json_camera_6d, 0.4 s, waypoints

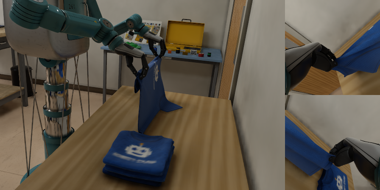R -15 -75 1073, 17 94 28, 96 -9 -28, 0, tips 13 45 122, 23 54 124, 5 58 125. L 84 -210 1470, 17 94 28, -96 9 28, 0, tips 17 -43 122, 23 -58 125, 4 -57 124. Base. Camera 535, 7 -94 -34
{"right": {"position": [-0.015, -0.075, 1.073], "rotation": [0.234, -0.318, 0.919, 0.957, -0.092, -0.276], "gripper": 0.000, "thumb": [0.013, 0.045, 0.122], "index": [0.023, 0.054, 0.124], "middle": [0.005, 0.058, 0.125]}, "left": {"position": [0.084, -0.210, 1.470], "rotation": [-0.237, 0.317, -0.918, -0.957, 0.089, 0.277], "gripper": 0.000, "thumb": [0.017, -0.043, 0.122], "index": [0.023, -0.058, 0.125], "middle": [0.004, -0.057, 0.124]}, "base": [0.000, 0.000, 0.000]}

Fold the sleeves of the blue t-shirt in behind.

{"right": {"position": [-0.015, -0.128, 1.056], "rotation": [0.234, -0.312, 0.921, 0.937, -0.180, -0.299], "gripper": 0.000, "thumb": [0.020, 0.075, 0.104], "index": [0.020, 0.034, 0.114], "middle": [0.005, 0.044, 0.118]}, "left": {"position": [0.083, -0.262, 1.453], "rotation": [-0.237, 0.318, -0.918, -0.935, 0.181, 0.304], "gripper": 0.000, "thumb": [0.020, -0.074, 0.104], "index": [0.019, -0.035, 0.113], "middle": [0.005, -0.045, 0.118]}, "base": [0.000, 0.000, 0.000]}
